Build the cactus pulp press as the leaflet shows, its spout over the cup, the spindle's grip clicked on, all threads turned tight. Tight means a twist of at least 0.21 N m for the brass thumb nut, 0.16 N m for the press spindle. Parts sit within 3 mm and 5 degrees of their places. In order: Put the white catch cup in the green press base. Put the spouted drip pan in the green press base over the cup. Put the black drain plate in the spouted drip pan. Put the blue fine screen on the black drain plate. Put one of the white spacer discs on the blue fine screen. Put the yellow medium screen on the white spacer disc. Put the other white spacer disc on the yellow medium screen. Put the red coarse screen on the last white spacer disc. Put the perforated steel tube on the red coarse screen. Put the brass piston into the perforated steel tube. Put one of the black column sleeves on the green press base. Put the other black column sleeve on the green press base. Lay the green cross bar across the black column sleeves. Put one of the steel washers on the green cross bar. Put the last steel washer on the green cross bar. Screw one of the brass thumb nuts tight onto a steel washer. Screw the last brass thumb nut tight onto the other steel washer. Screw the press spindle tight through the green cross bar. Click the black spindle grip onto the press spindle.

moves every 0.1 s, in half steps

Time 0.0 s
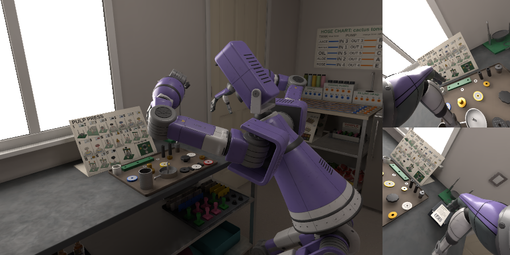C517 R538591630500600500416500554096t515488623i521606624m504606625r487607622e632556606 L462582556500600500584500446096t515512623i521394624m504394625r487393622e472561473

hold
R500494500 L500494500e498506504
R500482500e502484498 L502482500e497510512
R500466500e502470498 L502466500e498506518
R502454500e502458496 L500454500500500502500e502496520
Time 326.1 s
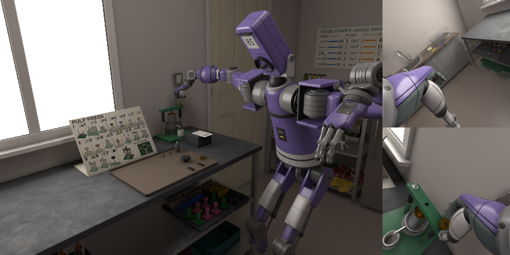C517 R475595716500600500407500537028t515525624i524568625m506567626r490540566e562546670 L591571420500600500584500555096t515512623i521394624m504394625r487393622e676553455

Rt500499500i500495500m500494500
Ri500495500m500499499
Rt501512497i499495498m500494497
Rt503531490i498488496m499486494r500501498
R502500500t505543481i497482492m499480490r500500497
Rt504535486i498485495m499483493
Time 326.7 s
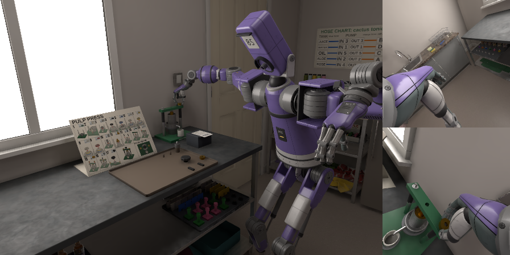C517 R475596715500600500407500537022t515527624i523564625m506564625r490541564e562546670 L591571420500600500584500555096t515512623i521394624m504394625r487393622e676553455

Rm500482492r500500497
R500498502500522500500t504537484i498482494m500480491r500500497
R500500502500552500500t505541480i497480492m499478489
R500500502500570500500t506544477i496479491m498476488r500500497e495456490
R500500502500578500500i496481492
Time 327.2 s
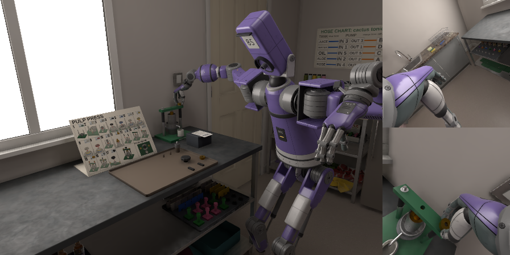C517 R475596715500600500423500563019t510529623i525562625m502563625r491540560e562540669 L591571420500600500584500555096t515512623i521394624m504394625r487393622e676553455

R500498504500578500500t512543478i495480491m503479489r500501497
R503498506500576500500t516542479
R505498506502556500500
R507498505502528498500t520542478m505477488r499501499
Rt520543478i497479492m505480490
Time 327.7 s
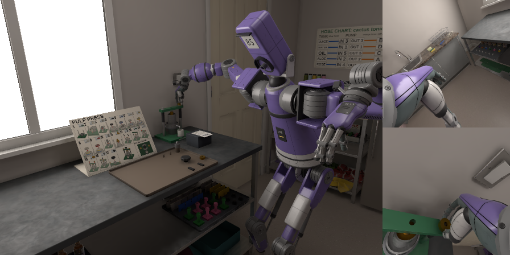C517 R476596716500600501464499593016t507530623i523564625m502558623r490541557e555535667 L591571420500600500584500555096t515512623i521394624m504394625r487393622e676553455

Ri497476490m504486492r499501499
Rt514540481i497477491m500487493r500501499
Rt504519494i498490497m496495498
R485498493498496502500t497500500i499500500m498503501r500499501
R485498493498494502500t497499500i499501500m499505502r500499501
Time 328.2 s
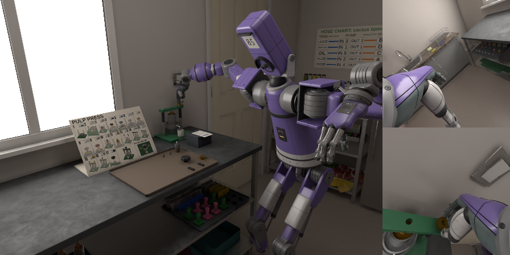C517 R477595717501600501465499594017t511529624i523565625m506555622r490543556e556535667 L591570420500600500584500555096t515512623i521394624m504394625r487393622e676553455

R487500493498492502500t499498499i500502499m499505501
R491502493498466500500t500499499i500502499m499504500
R493502493498432500500t501498499i500504499m500505500
R496500496498412500500t504495501i500506501m501508501r500499504
R500500500500410500500t506495501i500503501m501509501r500499505
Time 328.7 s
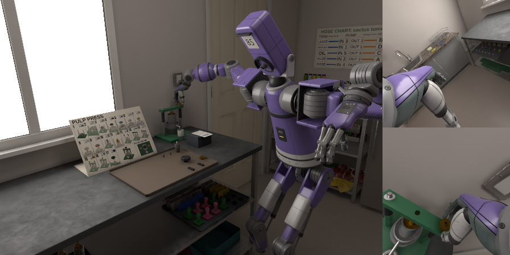C517 R475595716500600500430500572029t509524623i523570625m505565624r490542557e561538669 L591571420500600500584500555096t515512623i521394624m504394625r487393622e676553456

R500500500500414500500t505498501m502509501r500499506
R498500500500442500500m501503501r500499505
Rr500500504
Rm500498500
R502500498500500500500t501502501i500497500m500498500r500500502
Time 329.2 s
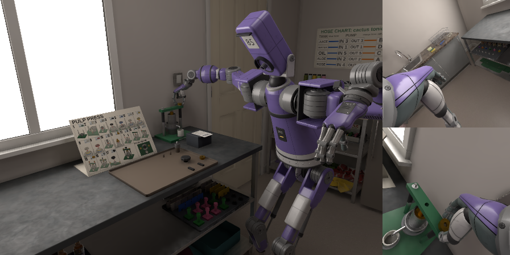C517 R475595716500600500407500537035t514522624i523571626m506572625r490540565e562546670 L591571420500600500584500555096t515512623i521394624m504394625r487393622e676553456

Rt501504501i500495500m500495500
Rt501504500i500494500m500495500
Rt500506500i500494500m500495500
Rt500501500i500494500m500495500
Ri500499500m500495500
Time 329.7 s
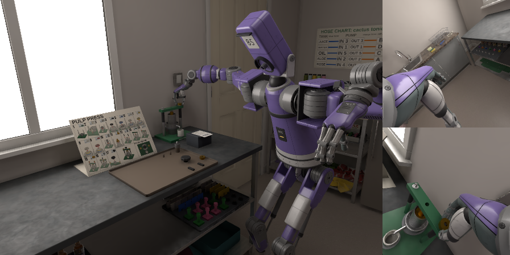C517 R475595716500600500407500537026t515524625i524565626m506566626r490540566e562546670 L591571420500600500584500555096t515512623i521394624m504394625r487393622e676553455

Rt501509498i500495499m500497499
Rt503528491i498487495m500490495r500500498
Rt505542482i497479492m499483491r500500497
Rt504536486i497482494m499485493
Rt503537484i497481493m499483492r500500497
Rt503537484r500500497
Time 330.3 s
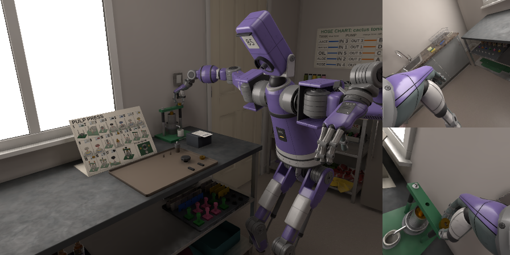C517 R475595715500600500407500537022t516527624i523564626m506564625r490540563e562546670 L591571420500600500584500555096t515512623i521394624m504394625r487393622e676553455

R500500502500504500500t503538483i498480492
R500500502500528500500t504542480i497478491m499481491r500501497
R500500502500556500500t505545477i497476490m499479490r500501497
R500498502502572500500m499478489e493454489
R503498506502578500500r500501497
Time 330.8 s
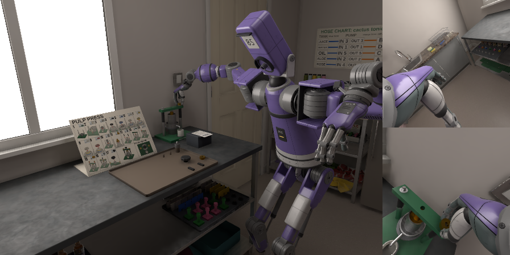C517 R475596715501600500425500566018t512528624i528561625m502562624r490541558e562539669 L591571420500600500584500555096t515512623i521394624m504394625r487393622e676553455

R498498502500578502500t509544477
R498498504500576500500
R500498504502550500500t515543477i491481491r500501499
Rt518542478m506479489
Rt520541478i491481490
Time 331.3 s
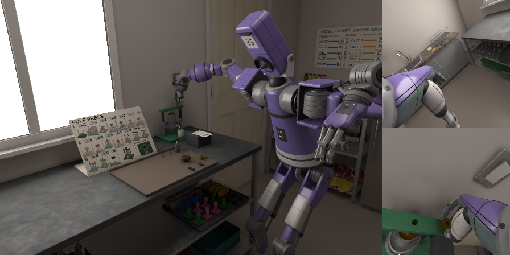C517 R475596715499600500464499593015t503532622i527559624m500565625r490543556e555535666 L591571420500600500584500555096t515512623i521394624m504394625r487393622e676553455

Rt522541479i493479490m505475488
Rt520536485i496483493m498478490
R511496509500504498500t510515497i501493498m497489496
Rt502501500i501502501m496499500
Rt501500499i501503500m499500499
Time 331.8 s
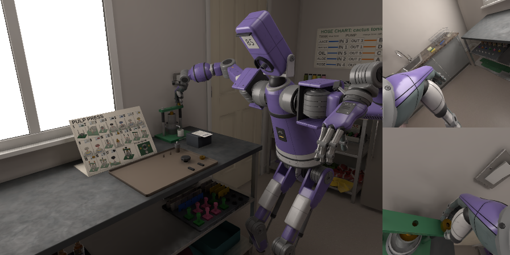C517 R474596715499600500464500593019t502529623i526559625m507567626r490543556e554535666 L591571420500600500584500555096t515512623i521394624m504394625r487393622e676553455

Rt501500500i500503500m499501500
Rt501500499i500501499m499502499
Rt502496500i500504500m499506500r500500501
Rt507491501i500511500m500509500r500499505
Rt511491502i500512500m501506500r500497506
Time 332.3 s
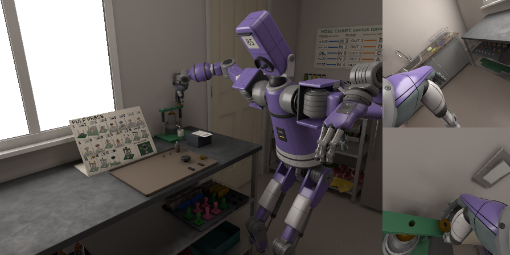C517 R476595716500600500466500594027t503525622i526565625m505571625r490543556e555535666 L591571420500600500584500555096t515512623i521394624m504394625r487393622e676553455

Rt509496502i498507500m501502500r500498507
R500498498m501498500r500499505
R500480498t502502500r500500504
R502460498500498500500
R505452487500488500500t501501500
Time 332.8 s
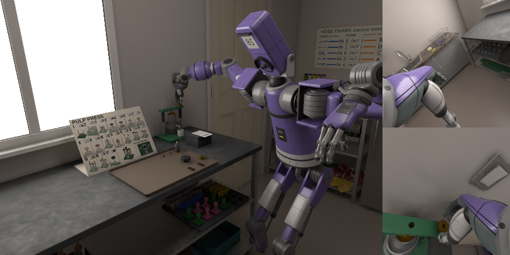C517 R475591716500600500465500594038t514520624i524574625m506574625r490540565e555534666 L591571420500600500584500555096t515512623i521394624m504394625r487393622e676553455

R509454471500476500500t501497501i500503501m500503500
R512462461500468500500
R514468456500464500500t501497500
R511474455498462500500
R511476455498462500500
